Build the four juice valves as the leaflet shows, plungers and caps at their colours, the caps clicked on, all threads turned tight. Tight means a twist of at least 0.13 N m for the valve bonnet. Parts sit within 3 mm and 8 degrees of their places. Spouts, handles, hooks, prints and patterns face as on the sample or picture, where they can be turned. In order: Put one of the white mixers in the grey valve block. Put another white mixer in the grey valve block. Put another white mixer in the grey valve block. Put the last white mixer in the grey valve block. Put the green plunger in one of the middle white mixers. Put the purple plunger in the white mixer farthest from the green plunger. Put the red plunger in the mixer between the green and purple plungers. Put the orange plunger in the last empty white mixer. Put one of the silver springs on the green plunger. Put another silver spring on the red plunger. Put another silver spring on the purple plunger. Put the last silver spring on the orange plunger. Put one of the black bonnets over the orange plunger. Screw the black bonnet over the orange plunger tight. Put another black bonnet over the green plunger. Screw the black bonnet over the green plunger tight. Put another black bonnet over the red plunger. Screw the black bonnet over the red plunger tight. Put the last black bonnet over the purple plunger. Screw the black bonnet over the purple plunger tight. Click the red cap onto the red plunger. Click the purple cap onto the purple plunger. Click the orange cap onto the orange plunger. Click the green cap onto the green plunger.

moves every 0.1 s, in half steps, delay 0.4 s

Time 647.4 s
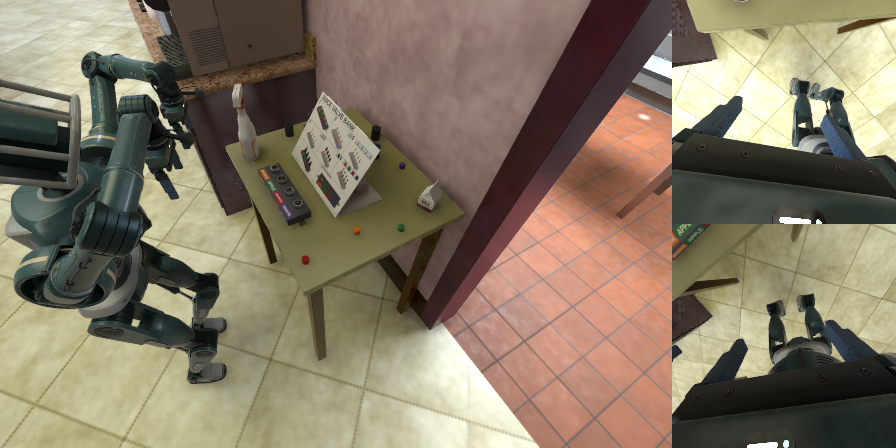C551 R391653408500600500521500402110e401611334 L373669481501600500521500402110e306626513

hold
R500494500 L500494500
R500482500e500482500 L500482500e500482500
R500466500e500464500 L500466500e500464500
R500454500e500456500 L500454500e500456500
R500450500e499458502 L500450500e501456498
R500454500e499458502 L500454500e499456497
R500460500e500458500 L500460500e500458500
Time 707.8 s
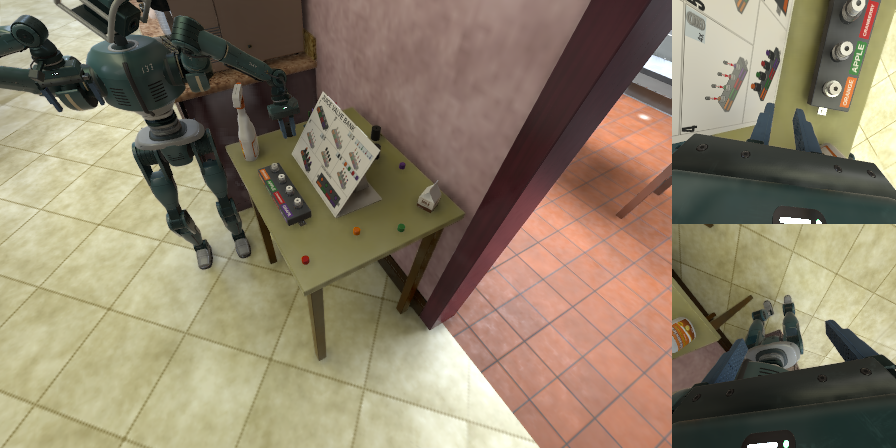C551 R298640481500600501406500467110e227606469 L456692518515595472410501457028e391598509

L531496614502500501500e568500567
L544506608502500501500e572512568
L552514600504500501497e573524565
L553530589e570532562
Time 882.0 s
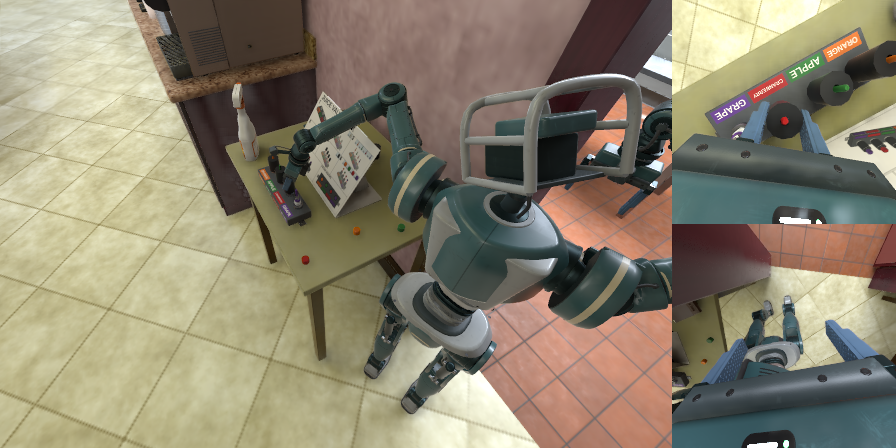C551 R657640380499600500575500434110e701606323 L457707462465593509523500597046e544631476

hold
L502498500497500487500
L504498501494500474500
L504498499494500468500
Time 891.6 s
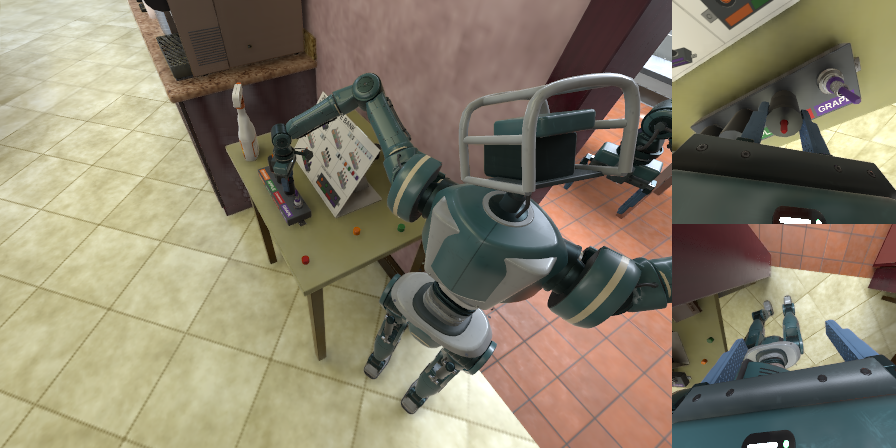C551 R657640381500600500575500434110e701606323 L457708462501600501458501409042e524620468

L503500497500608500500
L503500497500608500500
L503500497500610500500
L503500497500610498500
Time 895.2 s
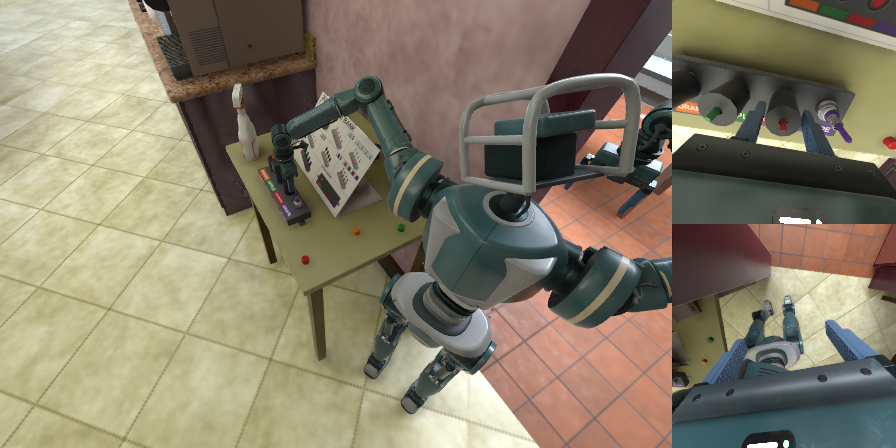C551 R657640380499600500575500434110e701606323 L457708461501600500553500415050e526624470

L500500500500392500500
L500500500500392500500
L500500500500392500500
L500500498500392500500
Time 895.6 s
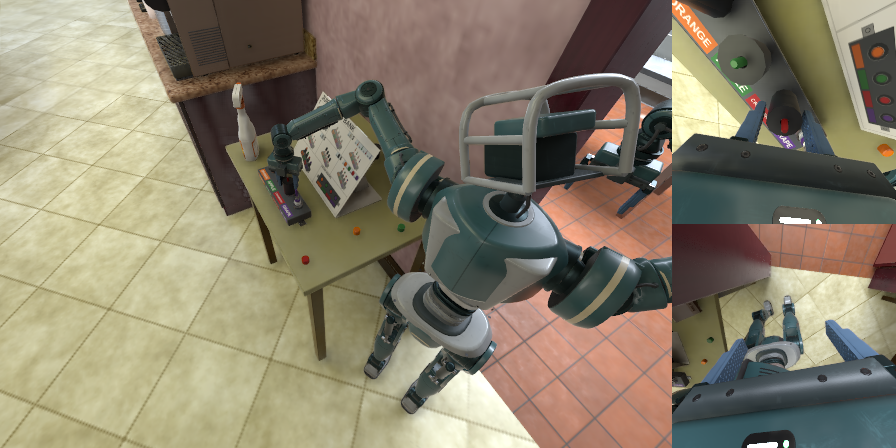C551 R657640380499600500575500434110e701606323 L457708461501600501598499481050e527627471

L500500500500394500500
L500500500500410500500
L500500500500436500489
L498500500500488500500
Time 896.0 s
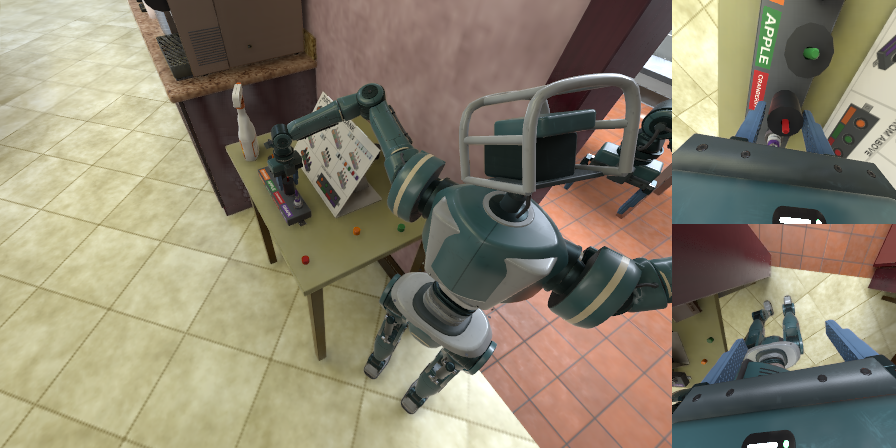C551 R657640380499600500575500434110e701606323 L458708461500600500574499567050e528631472

L498500500500542500500
L497500497500580500500
L499500498500600500500
L499500498500610500496
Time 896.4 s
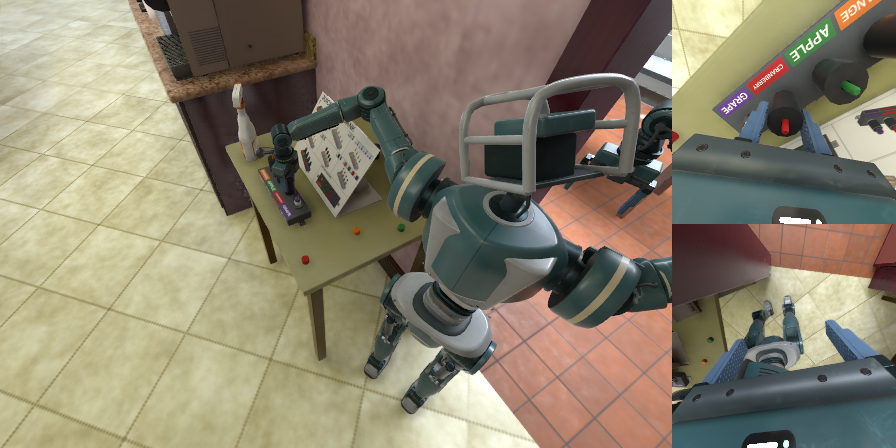C551 R657640381499600500575500434110e701606323 L458708462501600500539499592042e529632473

L499500498500612500500
L499500498500610500500
L499500498500608500500
L499500498500608500500
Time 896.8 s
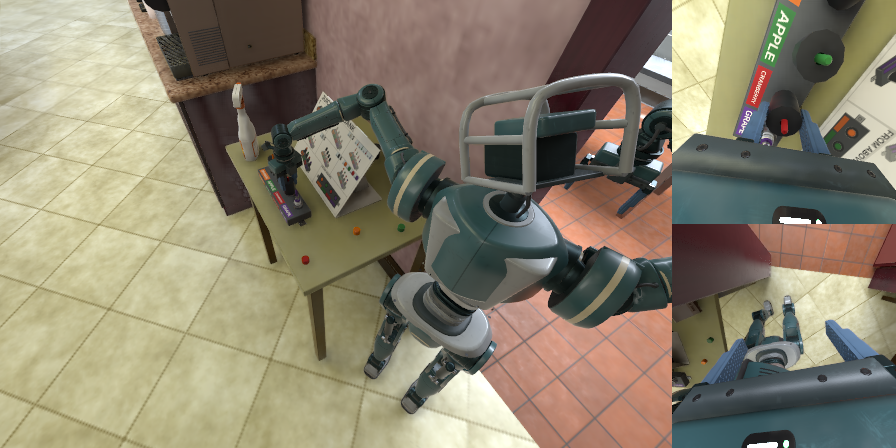C551 R657640381499600500575500434110e701606323 L458708461501600500583499556042e528631472

L500500498500608500500
L500500498500608500500
L500500498500608500500
L500500498500608500500
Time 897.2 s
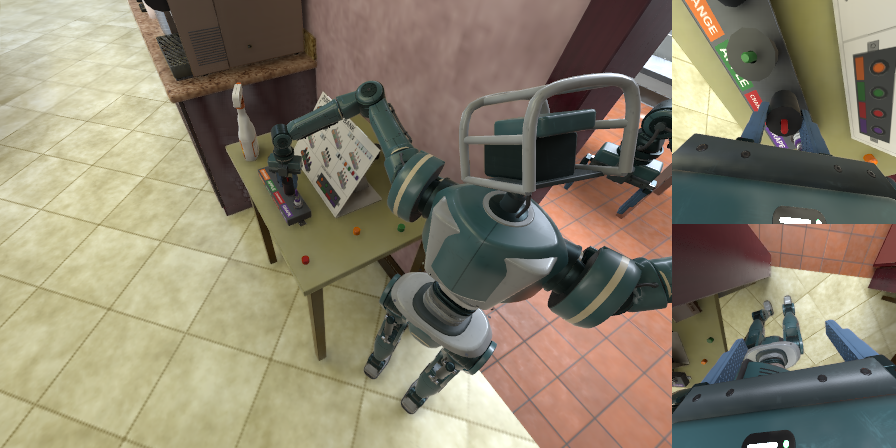C551 R657640381499600499575500434110e701606323 L458708461501600501597499475041e527628471

L500502498500608500500
L500502498500610500500
L503502497500610500500
L503502497500608500500
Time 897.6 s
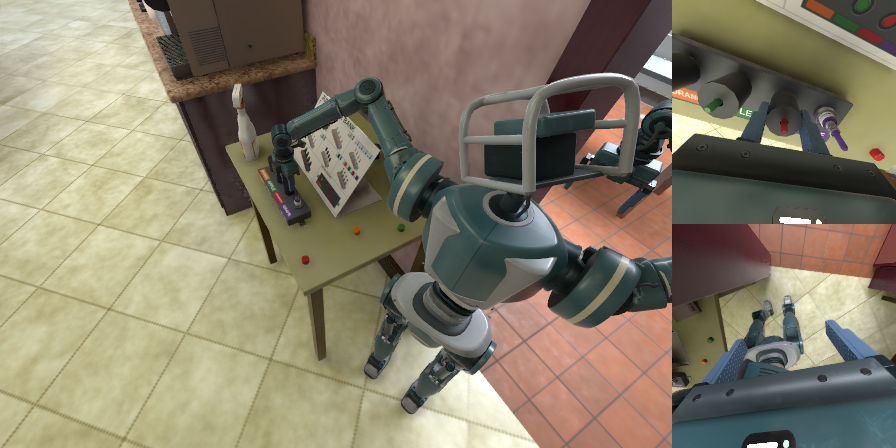C551 R657640381499600499575500434110e701606323 L457708461501600501539500408041e526624470

L503502497500608500500
L503502497500608500500
L503502497500608500500
L503502497500608500500
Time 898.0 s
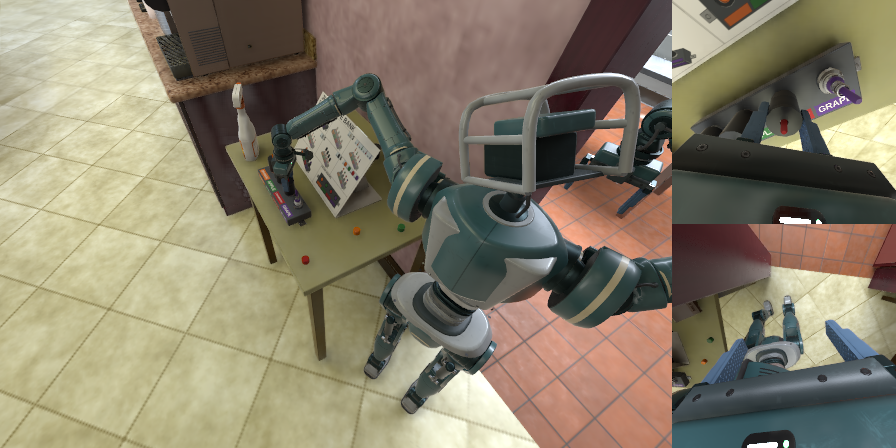C551 R657640381500600499575500434110e701606323 L457708462500600501468501405041e525621468

L503502497500608500500
L503502497500610500500
L503502497500610500500
L503502497500608500500
